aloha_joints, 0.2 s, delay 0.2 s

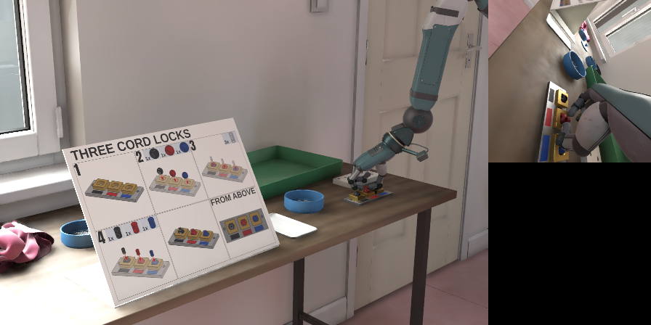R joints -3 45 126 -32 -23, 547 24 17, 13 -23 -96, 93 36 4, 6, tips 18 31 107, 18 62 108, 6 43 74. Torso joints 605. Base. Camera 551 1752 563, 18 -95 -27, -98 -18 0
[-0.048, 0.787, 2.195, -0.565, -0.407, 0.06, 0.018, 0.031, 0.107, 0.018, 0.062, 0.108, 0.006, 0.043, 0.074, 0.605, 0.000, 0.000, 0.000]

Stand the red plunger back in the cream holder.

[-0.052, 0.789, 2.196, -0.577, -0.452, 0.03, 0.018, 0.031, 0.107, 0.019, 0.054, 0.108, 0.006, 0.043, 0.074, 0.605, 0.000, 0.000, -0.001]
